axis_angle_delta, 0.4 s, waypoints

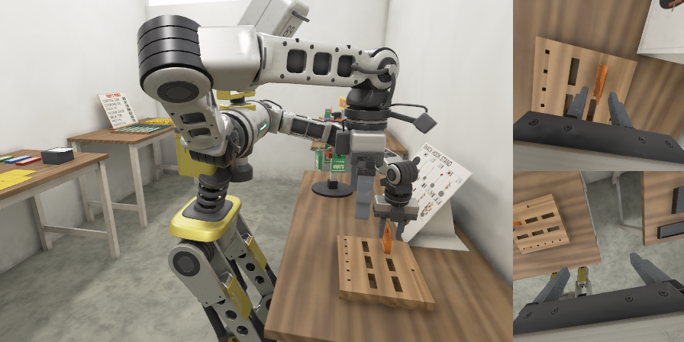R 348 -320 1070, 0 0 -100, 0 -100 0, 110. L 490 39 812, 0 17 -99, 100 0 0, 37. Base. Camera 286 -832 1277, -22 93 -31, 97 22 -1

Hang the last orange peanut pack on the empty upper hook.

right position: 0.0 0.0 0.0
left position: 0.0 0.5 -2.6; rotation: 0.21 -0.97 -0.10 0.1
base: 0.0 0.0 0.0
